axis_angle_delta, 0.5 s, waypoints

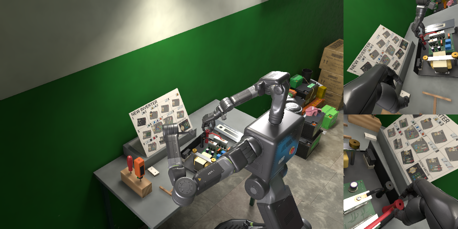R 463 -101 110, 0 0 -100, 77 64 0, 11, tips 15 29 124, 15 65 125, 6 45 62, -10 43 56, -22 42 51. L 367 302 273, 0 0 -100, -71 71 0, 19, tips 15 -23 124, 15 -71 125, 6 -43 74, -10 -40 66, -22 -39 59. Base. Camera -531 1197 1375, 58 -57 -57, -70 -71 -1

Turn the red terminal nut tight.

right position: -0.1 0.0 -0.1; rotation: -0.01 0.01 1.00 14.9; gripper: 1.7; thumb: 0.0 -0.5 0.0; index: 0.0 0.5 0.0; middle: 0.0 0.0 0.0; ring: 0.0 0.0 0.0; little: 0.1 0.0 0.1
left position: 0.0 0.0 0.0; gripper: 1.9; thumb: 0.0 0.0 0.0; index: 0.0 0.0 0.0; middle: 0.0 -0.1 0.0; ring: 0.0 0.0 0.0; little: 0.0 0.0 0.1
base: 0.0 0.0 0.0
